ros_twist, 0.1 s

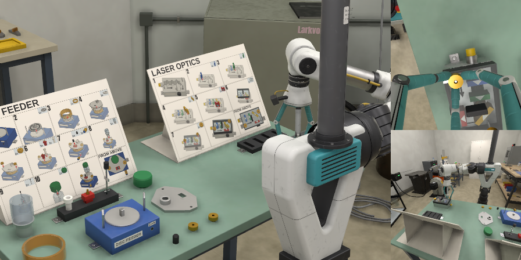R 424 -358 86, -1 0 -100, 79 -61 -1, 20, tips 0 -16 199, 14 8 199, -15 8 199. Base. Camera -759 923 946, 72 -55 -42, -61 -79 1

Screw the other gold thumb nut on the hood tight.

twist: {linear: {x: 0.001, y: 0.000, z: 0.004}, angular: {x: 0.00, y: 0.00, z: -2.10}}
gripper: {position: 0.005}
thumb: {thumb_x: 0.000, thumb_y: 0.000, thumb_z: 0.000}
index: {index_x: 0.000, index_y: 0.000, index_z: 0.000}
middle: {middle_x: 0.000, middle_y: 0.000, middle_z: 0.000}
cmd_vel: {linear: {x: 0.000, y: 0.000}, angular: {z: 0.00}}
